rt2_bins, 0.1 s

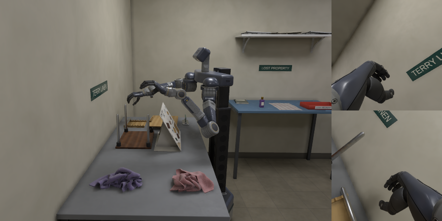R 579 -416 1011, 55 -15 -82, 82 29 50, 38, tips 15 20 124, 21 73 126, 4 73 125, -13 73 122, -27 75 109. L 579 318 1246, 92 -8 -38, -37 3 -93, 34, tips 15 -22 124, 21 -71 126, 4 -71 125, -12 -72 122, -27 -74 109. Base. Camera 821 1857 1508, -24 -94 -24, -97 24 0

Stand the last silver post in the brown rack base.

0 131 124 114 144 134 118 153 128 128 128 128 128 128 128 128 128 128 128 128 128 128 128 128 128 128 128 128 128 166 128 128 128 128 128 128 128 128 128 128 128 128 128 128 128 128 128 128
